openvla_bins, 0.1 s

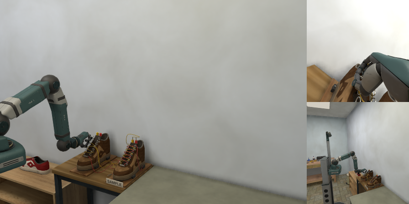R -397 258 1975, 33 56 76, 37 -82 44, 0, tips 18 38 106, 19 52 108, 7 44 68. Camera 876, 0 -97 -25

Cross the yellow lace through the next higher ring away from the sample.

121 121 129 133 125 133 0 128 128 128 128 128 128 128 128 128
